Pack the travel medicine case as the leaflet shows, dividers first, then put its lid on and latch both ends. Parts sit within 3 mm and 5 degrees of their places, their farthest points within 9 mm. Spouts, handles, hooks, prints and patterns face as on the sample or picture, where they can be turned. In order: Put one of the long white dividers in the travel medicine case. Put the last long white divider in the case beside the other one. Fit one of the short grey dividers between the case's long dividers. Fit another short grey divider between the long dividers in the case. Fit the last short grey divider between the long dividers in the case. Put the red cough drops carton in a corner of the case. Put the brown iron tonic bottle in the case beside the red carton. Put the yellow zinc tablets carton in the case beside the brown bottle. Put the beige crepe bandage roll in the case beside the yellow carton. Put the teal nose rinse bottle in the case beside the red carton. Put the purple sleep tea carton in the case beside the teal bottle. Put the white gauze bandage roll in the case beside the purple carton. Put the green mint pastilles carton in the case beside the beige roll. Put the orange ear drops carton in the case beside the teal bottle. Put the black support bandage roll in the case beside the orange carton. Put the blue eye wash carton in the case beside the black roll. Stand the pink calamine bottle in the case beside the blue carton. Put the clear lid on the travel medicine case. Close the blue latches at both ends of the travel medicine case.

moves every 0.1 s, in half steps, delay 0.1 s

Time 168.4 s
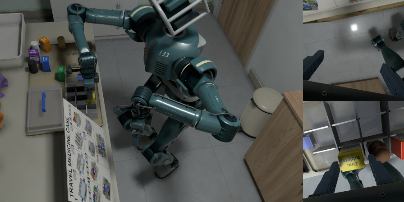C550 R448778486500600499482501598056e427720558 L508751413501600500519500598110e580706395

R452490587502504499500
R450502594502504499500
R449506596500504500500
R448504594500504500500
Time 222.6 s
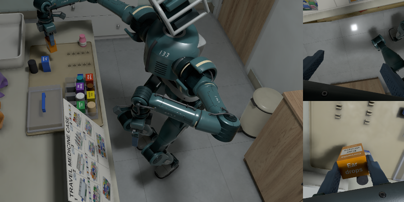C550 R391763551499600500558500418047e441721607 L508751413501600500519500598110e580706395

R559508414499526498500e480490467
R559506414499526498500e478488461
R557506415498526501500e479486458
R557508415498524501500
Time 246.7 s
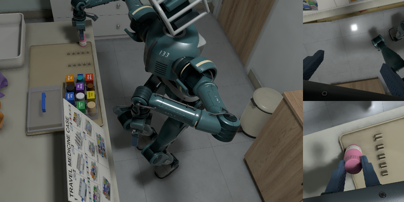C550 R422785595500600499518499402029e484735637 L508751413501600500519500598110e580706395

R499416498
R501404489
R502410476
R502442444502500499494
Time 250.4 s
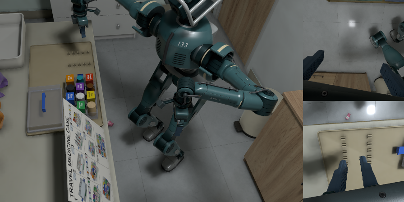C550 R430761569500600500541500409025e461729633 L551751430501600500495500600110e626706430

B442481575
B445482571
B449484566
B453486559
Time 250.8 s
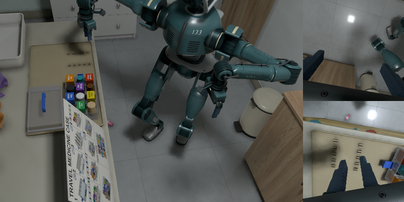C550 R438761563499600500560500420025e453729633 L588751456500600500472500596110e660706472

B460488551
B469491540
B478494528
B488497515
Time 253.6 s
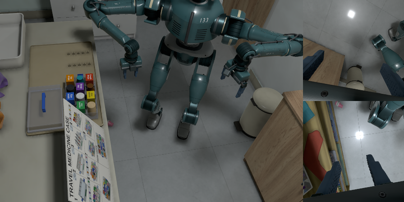C550 R495807540500600500594500534050e441734589 L612751482500600500455500589110e680706512

R489602523500464500500e501522497
R486600528500466500500
R484600533500466500500
R483598536498466501500
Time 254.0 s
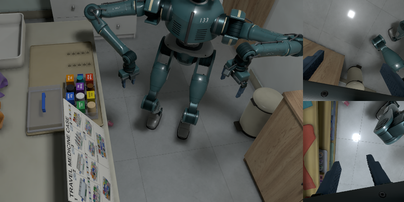C550 R493830545500600500581500558050e442740589 L612751482500600500455500589110e680706512

R481596536497468499500
R478596541499470498500
R475592543500470500500e510530492
R473588545501472504500e511530488
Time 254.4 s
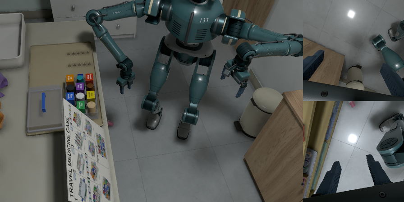C550 R488851553500600499564500576050e444748589 L612751482500600500455500589110e680706512

R470586548504476505500e513536489
R466582550505482509500e515542499
R460578554507488514500e519548506
R455570558509492520500
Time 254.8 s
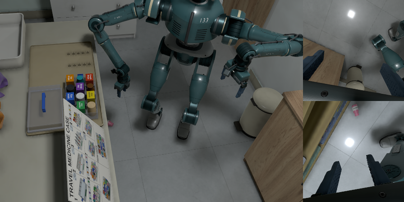C550 R481871564496600502549500587050e446756587 L612751482500600501455500589110e680706512

R451566559512496523500
R449564560513500525500
R449562560513500525500
R451560559513500525500
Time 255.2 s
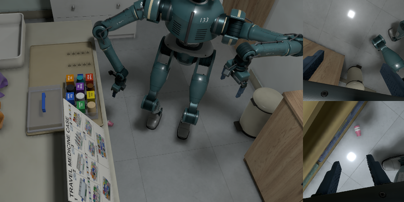C550 R471886577479597510546500589050e452766587 L612751482500600500455500589110e680706512

R454556556512500523500
R464544544508500518500
R476528529506500513500
R487512513
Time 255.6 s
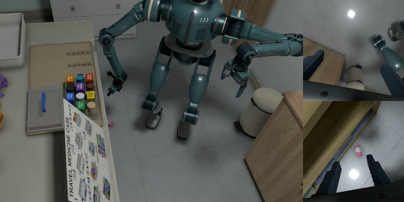C550 R461898588464591518546501589050e459777587 L612751482500600500455500589110e680706512

R497504503
hold
hold
R504508499
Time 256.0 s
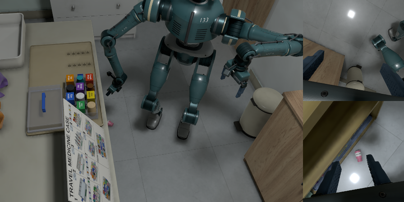C550 R459900590461590520546500589050e461779587 L612751482500600500455500589110e680706512

R507520495
R512532492
R516540490
R516536490
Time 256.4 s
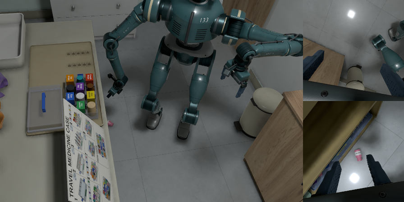C550 R461905589461590520546500589050e464782586 L612751482500600500455500589110e680706512

R511524494
R505510496
hold
R500500500
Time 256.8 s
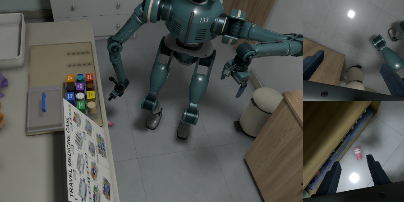C550 R463910588461590520546500589050e470787585 L612751482500600500455500589110e680706512

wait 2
R500504500 L500504500
R500512500e502512493 L500512500e500512500
R500520500e498520494 L500520500e500522500
R500526500e497528499 L500526500e500528500
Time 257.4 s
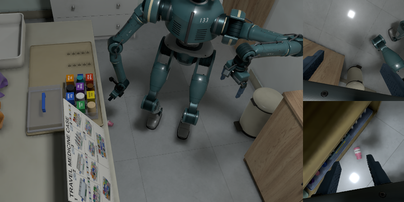C550 R463911588461590520546500589050e471788584 L612752482500600500455500589110e680707512

R498532501e498534501 L500532500e500534500
R500540500e502542499 L500540500e500540500
R500548500e508548499 L500548500e500544500
R500550500e511550501 L500550500e502544499
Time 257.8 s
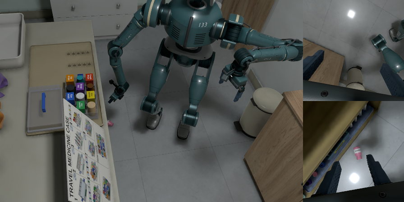C550 R463918588461590520546500589050e471796584 L612759482500600500455500589110e680714512

R500544500e504544501 L500544500e500542500
R500538500e500538500 L500538500e500538500
R500538500e500538500 L500538500e500538500
R502536499e498538501 L500536500e500538500
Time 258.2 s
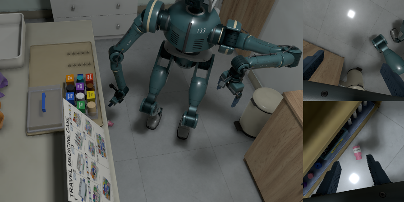C550 R463928588461590520546500589050e472805584 L612770482500600500455500589110e680723512

R500538500e500538500 L500538500e500538500
R498538501e500538500 L500538500e500536500
R500538500e500538500 L500538500e500538500
R500536500e497538499 L500536500e500538500
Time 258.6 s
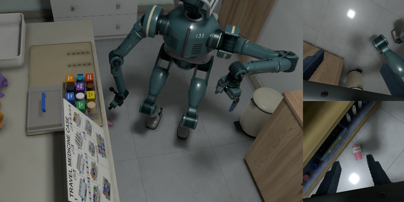C550 R463937588461590520546500589050e472814584 L612778482500600500455500589110e680732512

R499540498e500540500 L500540500e500540500
R500540500e500542500 L500540500e500540500
R502540499e500540500 L500538500e500540500
R500538500e497538499 L500536500e500538500
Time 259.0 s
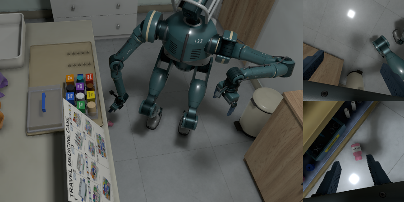C550 R463946588461590520546500589050e472822584 L612787482500600500455500589110e680740512

R500540500e500540500 L500540500e500540500
R500540500e500542500 L500542500e500540500
R500538500e500540500 L500540500e500540500
R500536500e500538500 L500536500e500538500
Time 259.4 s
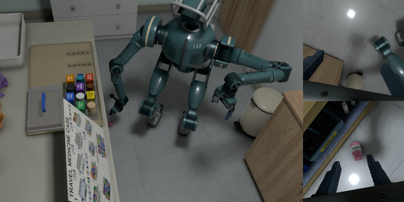C550 R463954588461590520546500589050e472831584 L612795482500600501455500589110e680749512

R500538500e500538500 L500538500e500538500
R500540500e502542499 L500540500e500540500
R500538500e500538500 L500538500e500538500
R500538500e500540500 L500538500e500538500
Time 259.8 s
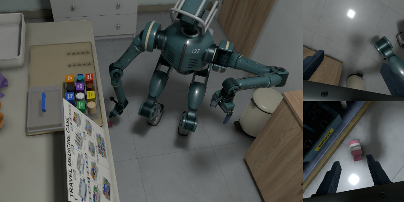C550 R463963588461590520546500589050e472840584 L612804482500600500455500589110e680758512

R500536500e498538501 L500536500e500536500
R500536500e498538501 L500536500e500538500
R500536500e498538501 L500536500e500538500
R500538500e500538500 L500538500e500538500
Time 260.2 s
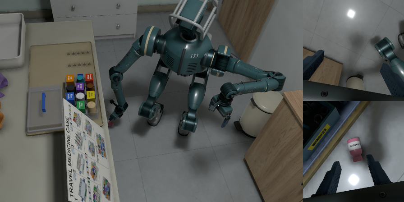C550 R463971588461590520546500589050e472848584 L612812482500600500455500589110e680766512

R500540500e500540500 L500540500e500538500
R500542500e502542499 L500542500e500540500
R500540500e500540500 L500540500e500540500
R500536500e498538501 L500536500e500538500
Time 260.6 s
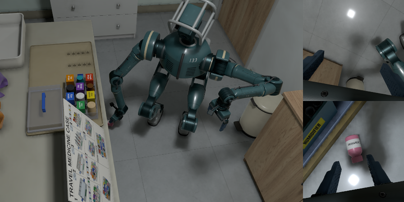C550 R463980588461590520546500589050e472857584 L612821482500600500455500589110e680775512

R500532500e494534500 L500532500e500536500
R500526500e487530498 L500526500e498534501
R500520500e491522499 L500518500e498524501
R500510500e498512501 L500510500
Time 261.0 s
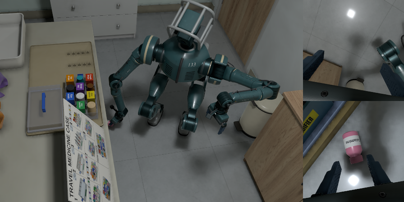C550 R463987588461590520546500589050e471864584 L612828482500600501455500589110e680783512

Re502504499
hold
hold
hold
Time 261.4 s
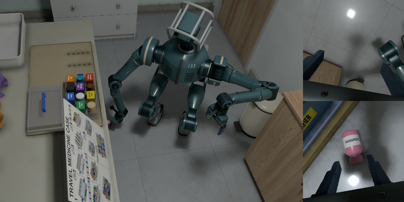C550 R463988588461590520546500589050e470865584 L612829482500600500455500589110e680784512

R489504506501500504506
R476506515502498506500
R465508523503496508500
R462512524503494509500
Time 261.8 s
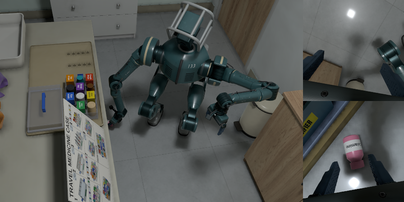C550 R459989590458589520545501589056e471866584 L612829482500600500455500589110e680784512

R476520515503496508500
R489528506
R496532501
R500530500
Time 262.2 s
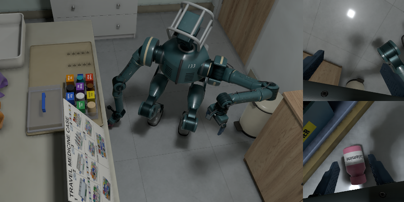C550 R455994593454586521543501590056e477871586 L612829482500600500455500589110e680784512

R500528500
R500522500
R502512499
R500504500
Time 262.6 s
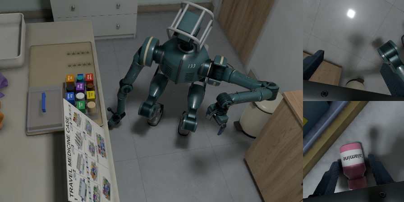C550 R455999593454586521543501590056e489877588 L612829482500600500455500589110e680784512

hold
hold
R499500498500500500479
hold
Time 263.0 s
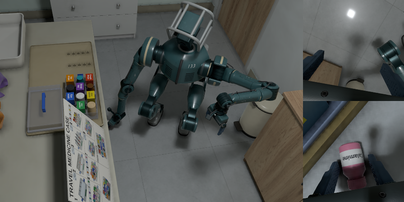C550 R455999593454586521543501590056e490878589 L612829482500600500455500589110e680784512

hold
hold
hold
hold
R500498500500500500495
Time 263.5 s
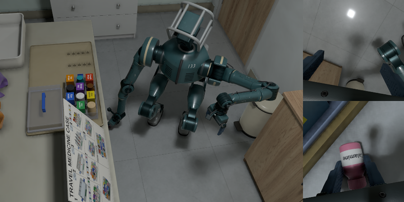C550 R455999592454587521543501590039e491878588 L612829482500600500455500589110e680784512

R502486499
R504472499
R515464495
R528458488
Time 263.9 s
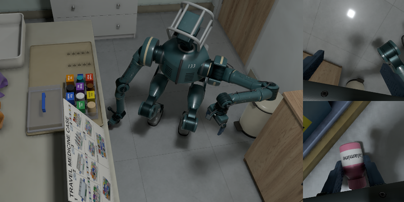C550 R456995592454586521543501590038e483874587 L612829482500600500455500589110e680784512

R531462485
R525472487
R514486493
hold
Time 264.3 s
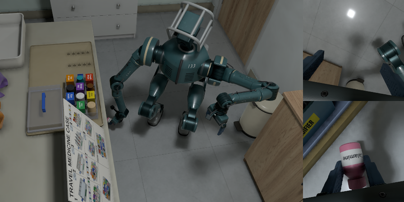C550 R461988589454587521543501590038e473867584 L612829482500600500455500589110e680784512

R501500502
hold
hold
R500496500 L500496500
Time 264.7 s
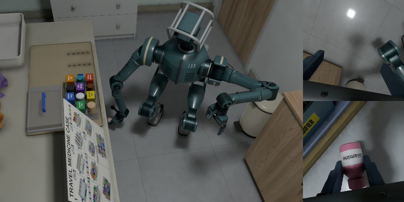C550 R462988589454587521543501590038e472867584 L612829482500600500455500589110e680784512

R500488500e501488496 L500488500e500488500
R499480498e502480495 L500480500e500478500
R500474500e503472497 L500474500e500472500
R500466500e502466499 L500468500e500466500
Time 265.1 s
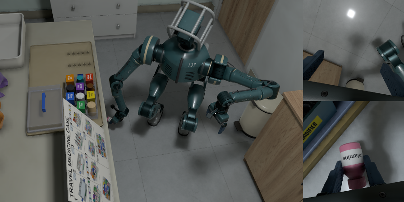C550 R462985589454587521543501590038e472864583 L612826482500600500455500589110e680782512

R500458500e500460500 L500460500e500460500
R500452500e496454499 L500454500e500456500
R500446500e489450499 L500448500e498454501
R500450500e492452501 L500448500e498456501
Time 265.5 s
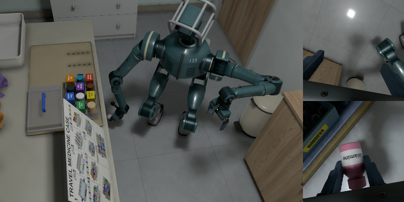C550 R462975589454587521543501590038e472856583 L612816482500600501455500589110e680773512

R500458500e498458501 L500456500e500460500
R500462500e502462499 L500462500e500460500
R500460500e502460499 L500460500e500460500
R500458500e500458500 L500458500e500460500
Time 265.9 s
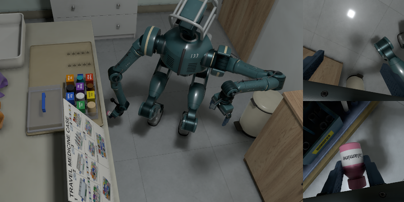C550 R462965589454587521543501590038e471846583 L612807482500600500455500589110e680764512

R500460500e502460499 L500460500e500458500
R499460498e500460500 L500462500e500460500
R500460500e500460500 L500462500e500460500
R500460500e503462501 L500462500e500460500
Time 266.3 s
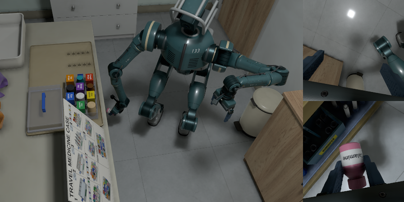C550 R462956589454587521543501590038e471837583 L612798482500600500455500589110e680755512

R500458500e502460499 L500458500e500458500
R500456500e500456500 L500456500e500456500
R500458500e502458499 L500458500e500456500
R500458500e500458500 L500458500e500458500
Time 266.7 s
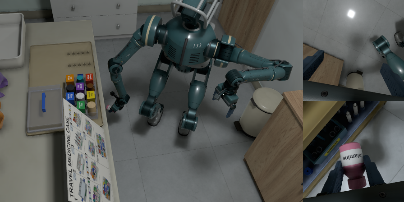C550 R461947589454587521543501590038e471827583 L612788482500600500455500589110e680746512

R502460499e500460500 L500460500e500460500
R500458500e498458501 L500458500e500460500
R500460500e502460499 L500460500e500460500
R500458500e502458499 L500458500e500458500
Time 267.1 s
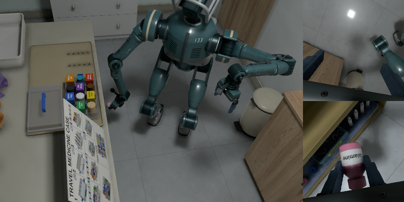C550 R462938589454587521543501590038e471818583 L612779482500600500455500589110e680736512

R500458500e502460499 L500460500e500458500
R500456500e498456501 L500456500e500456500
R500458500e500458500 L500458500e500458500
R500458500e500458500 L500458500e500458500
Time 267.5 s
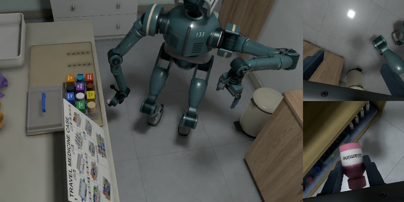C550 R462928589454587521543501590038e471809583 L612770482500600500455500589110e680727512

R500458500e500460500 L500460500e500458500
R500458500e500458500 L500458500e500458500
R500458500e502458499 L500458500e500458500
R500458500e502460499 L500460500e500458500
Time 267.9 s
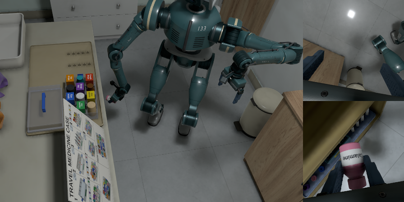C550 R462919589454587521543501590038e471800583 L612760482500600500455500589110e680718512

R500460500e503460501 L500460500e500458500
R500466500e509466501 L500466500e502460499
R502474499e511472501 L500474500e502468499
R500482500e506482500 L500482500e500478500
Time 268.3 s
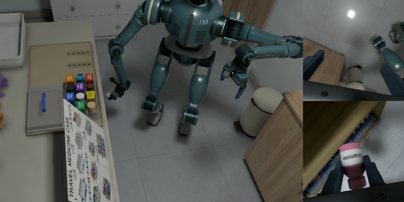C550 R462911589454587521543501590038e472791583 L612753482500600500455500589110e680709512

R499490503e500490500 L500490500e501490502
hold
R500498500
hold
hold
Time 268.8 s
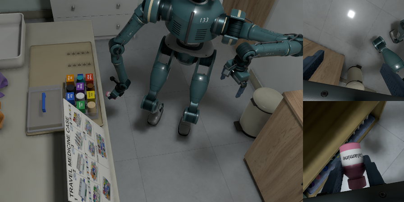C550 R462910589454587521543501590038e473789583 L612751482500600500455500589110e680706512

R504484492499498498500
R509466482498498494500
R513442470497498491500
R518424460495498487500
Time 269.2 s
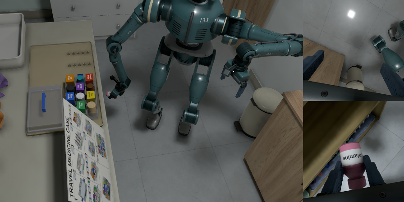C550 R463905587457588519542501591038e469785582 L612751482500600500455500589110e680706512

R520412455493498486500
R522408452493496486500
R522408452495496485500
R522408452495496485500
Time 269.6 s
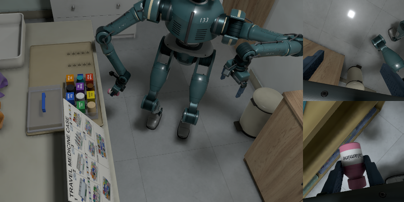C550 R468885577466593514540501592038e455770583 L612751482500600500455500589110e680706512

R523408452495494485500e463432511
R525410449495494487500
R527410448497492491500
R527412448497490492500
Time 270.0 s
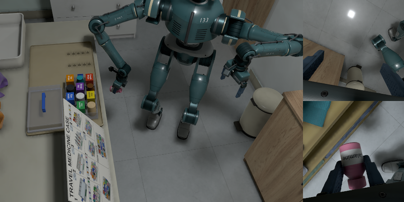C550 R473865566476597509536501593038e447755586 L612751482500600501455500589110e680706512

R526412447500490494500
R526412447500490494500
R524412447499488496500e490460495
R521410450499488498500e491460493
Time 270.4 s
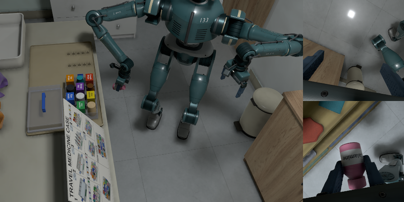C550 R479845555480598506528500596038e443746587 L612751482500600500455500589110e680706512

R515406452499488498500e494460494
R508404457500486500500
R500402462501486504500
R495402466502486506500
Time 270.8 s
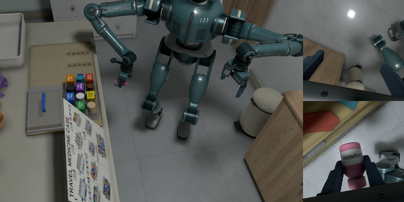C550 R482824545480598503518501598038e442737586 L612751482501600501455500589110e680706512

R489400468503486508500
R484398472501486510500
R482400472502486512500
R480398473502486512500
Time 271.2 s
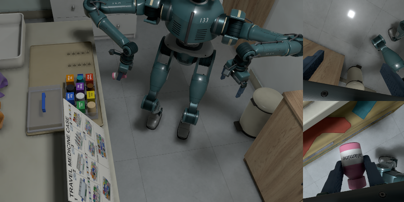C550 R479802538473596502507500600038e441730587 L612751482500600500455500589110e680706512

R480398473499486511500e502460499
R478400474499484511500
R469410471499484515500
R456420464499484522500
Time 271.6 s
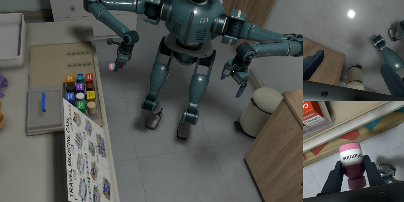C550 R474780533465594498496501600038e441722587 L612751482500600500455500589110e680706512

R448442465498484524500
R442464467498484524500
R441478470496486525500
R441484472496486525500
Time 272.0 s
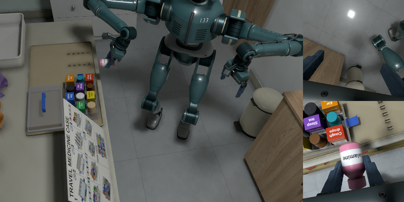C550 R463768525450586491484500599038e442718587 L612751482500600500455500589110e680706512

R444488473495486523500
R444488473495488521500
R447488474495488521500
R448488473493488522500
